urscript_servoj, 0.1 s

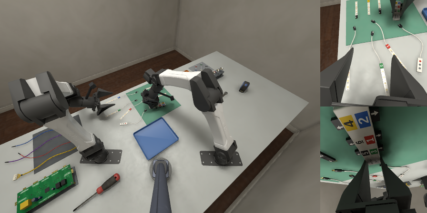R joints 45 40 76 49 64 -58, 371 63 14, -14 47 -87, -96 -28 0, 25. L joints -32 8 128 49 32 68, 354 288 103, 41 -74 -53, -91 -33 -25, 75. Camera -87 1 634, 59 1 -81, 2 -100 0
servoj([0.7788, 0.6915, 1.3240, 0.8615, 1.1214, -1.0124]) # right
rq_move(171) # right
servoj([-0.5581, 0.1350, 2.2267, 0.8601, 0.5664, 1.1800]) # left
rq_move(0) # left

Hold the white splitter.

rq_move(205) # right
